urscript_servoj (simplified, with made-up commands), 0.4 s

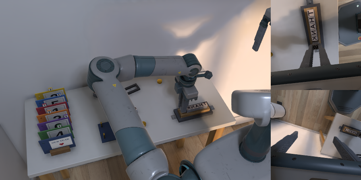R joints -7 123 24 110 -54 91 -151, 441 -450 312, 0 0 -100, 0 100 0, 128. L joints 102 5 -101 108 -81 77 1, 465 -85 63, 0 0 -100, -99 16 0, 19. Torso joints 592. Base. Camera -157 427 1083, 60 -27 -76, -43 -90 -1
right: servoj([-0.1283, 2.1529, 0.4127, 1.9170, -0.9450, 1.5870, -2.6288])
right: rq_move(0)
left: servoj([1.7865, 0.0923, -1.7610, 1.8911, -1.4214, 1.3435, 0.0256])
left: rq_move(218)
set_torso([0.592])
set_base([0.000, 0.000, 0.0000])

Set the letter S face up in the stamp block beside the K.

left: servoj([1.7735, 0.0781, -1.7700, 1.8800, -1.4354, 1.3365, 0.0302])
left: rq_move(254)
set_base([0.000, 0.000, 0.0002])
